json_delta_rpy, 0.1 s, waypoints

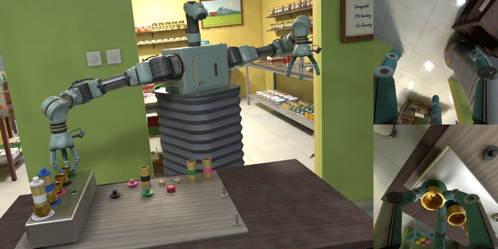R 68 -702 125, 0 1 -100, 96 -30 0, 37, tips 0 -31 146, 16 15 144, -12 24 144. L 305 439 337, 0 0 -100, 53 -85 0, 142, tips 0 82 147, 71 -41 147, -71 -41 147. Base. Camera 1387 -1051 561, -79 56 -23, 59 80 -10

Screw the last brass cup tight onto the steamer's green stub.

{"right": {"position": {"x": -5.1, "y": -2.6, "z": 0.2}, "rotation": {"roll": -0.5, "pitch": 0.1, "yaw": -1.6}, "grip": 0.15, "thumb": {"thumb_x": 0.0, "thumb_y": 8.5, "thumb_z": -2.5}, "index": {"index_x": -3.6, "index_y": -2.2, "index_z": -1.3}, "middle": {"middle_x": 0.6, "middle_y": -14.4, "middle_z": -2.5}}, "left": {"position": {"x": -1.6, "y": -0.5, "z": 0.6}, "rotation": {"roll": -0.3, "pitch": 0.0, "yaw": 0.0}}, "base": {"forward": -0.2, "left": 0.1, "turn_left": 0.0}}
